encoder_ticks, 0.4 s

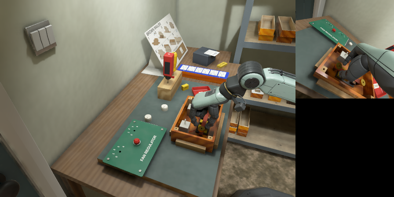R joints -73 -10 117 -8 -71 13, 213 409 84, 0 0 -100, 50 87 0, 12, tips 20 34 149, 21 77 150, 8 52 90, -14 48 80. Torso joints 742. Base. Camera -341 648 649, 80 -5 -60, -10 -99 -6
1217,1939,3375,1957,1239,2197,12,20,34,149,21,77,150,8,52,90,-14,48,80,742,0,0,2048

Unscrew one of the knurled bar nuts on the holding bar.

1127,1938,3378,1900,1222,2285,11,19,34,149,20,77,150,8,52,90,-14,48,79,742,0,0,2048
